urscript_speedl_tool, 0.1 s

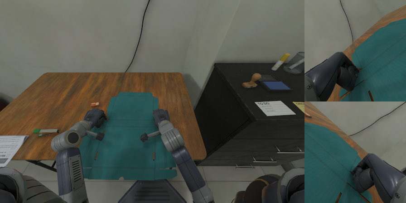R 21 537 346, -9 91 40, -19 -41 89, 0, tips 21 44 80, 17 48 124, 7 43 75, -10 40 66, -22 39 60. L -271 537 347, 5 91 41, -13 41 -90, 0, tips 21 -44 80, 17 -49 125, 6 -44 75, -10 -40 66, -23 -39 60. Base. Head 0 48. Camera 548, 0 74 67, 100 0 0

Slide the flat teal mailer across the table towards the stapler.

speedl(in_tool([-0.007, 0.021, -0.052, 0.00, 0.00, 0.00]), a=5) # right
rq_move(255) # right
set_thumb([0.000, 0.000, 0.000]) # right
set_index([0.000, 0.000, 0.000]) # right
set_middle([0.000, 0.000, 0.000]) # right
set_ring([0.000, 0.000, 0.000]) # right
set_little([0.000, 0.000, 0.000]) # right
speedl(in_tool([-0.024, -0.013, -0.052, 0.00, 0.00, 0.00]), a=5) # left
rq_move(255) # left
set_thumb([0.000, 0.000, 0.000]) # left
set_index([0.000, 0.000, 0.000]) # left
set_middle([0.000, 0.000, 0.000]) # left
set_ring([0.000, 0.000, 0.000]) # left
set_little([0.000, 0.000, 0.000]) # left
set_base([0.000, 0.000, 0.00])
set_head([0.00, 0.00])
